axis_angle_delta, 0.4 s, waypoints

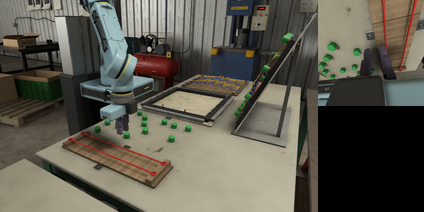R 485 -411 66, 0 -1 -100, 1 -100 1, 17. Base. Camera 908 -875 375, -50 79 -36, 84 53 0

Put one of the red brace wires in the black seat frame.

position: 0.1 -2.8 -2.4; rotation: 0.49 -0.04 -0.87 0.1
